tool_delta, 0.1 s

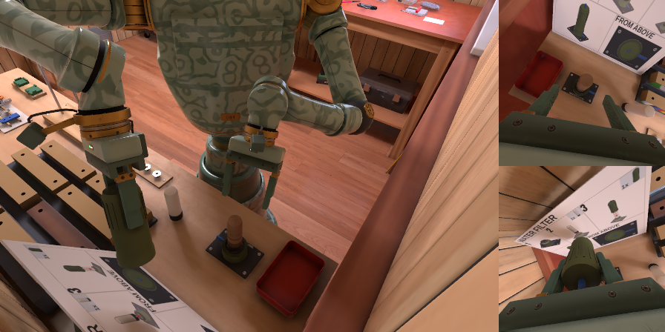R -172 379 271, 11 89 -45, -64 41 65, 54. L 9 514 414, -20 84 -50, -93 1 37, 82. Base. Camera 1531, 2 71 70, 100 -3 0

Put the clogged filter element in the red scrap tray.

R500500500500500500490 L501500500501501500497 B500500500
